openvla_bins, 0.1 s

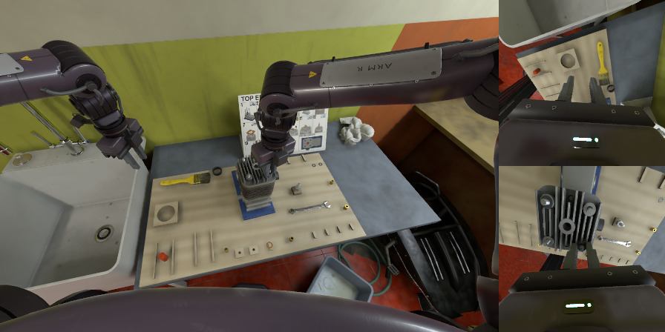R 62 13 572, 0 60 80, 87 -39 30, 16. L -338 -17 573, 0 61 79, 18 -78 60, 30. Base. Head 3 52. Camera 1496, 0 -61 -79

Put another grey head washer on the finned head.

128 128 128 128 128 128 62 128 128 128 128 128 128 69 128 128 128 128 128
